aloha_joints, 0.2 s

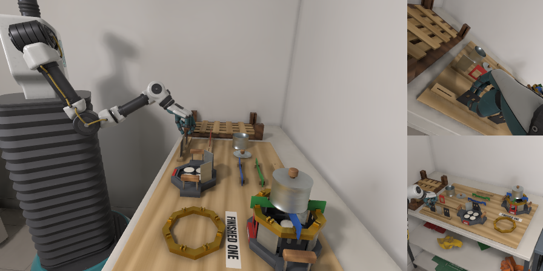R joints 16 5 100 -17 -78 30, 520 -321 84, 8 -5 -100, 84 -53 10, 17, tips 15 31 125, 24 63 125, 6 63 125, -10 40 66, -21 39 60. Torso joints 423. Base. Camera 188 -1142 391, 43 83 -35, 89 -45 1
[0.276, 0.090, 1.739, -0.291, -1.366, 0.529, 0.18, 0.015, 0.031, 0.125, 0.024, 0.063, 0.125, 0.006, 0.063, 0.125, -0.010, 0.040, 0.066, -0.021, 0.039, 0.060, 0.423, 0.000, 0.000, 0.000]

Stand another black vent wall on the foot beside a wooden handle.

[0.278, 0.092, 1.736, -0.289, -1.365, 0.530, 0.08, 0.015, 0.037, 0.125, 0.024, 0.058, 0.125, 0.006, 0.058, 0.125, -0.010, 0.040, 0.066, -0.021, 0.039, 0.060, 0.423, 0.000, 0.000, 0.000]
